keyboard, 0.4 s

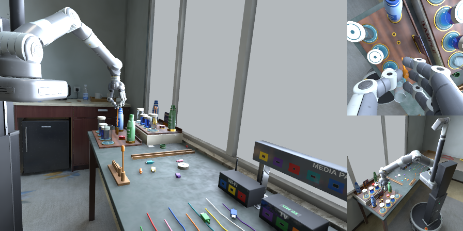R -387 178 1412, 11 99 2, 99 -11 -4, 9, tips 0 -17 175, 30 3 176, 0 16 178, -30 6 177. Base. Camera 421, 1 15 99, 100 -8 0

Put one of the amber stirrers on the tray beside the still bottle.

> a22 f13 w75 e8 l1 x9
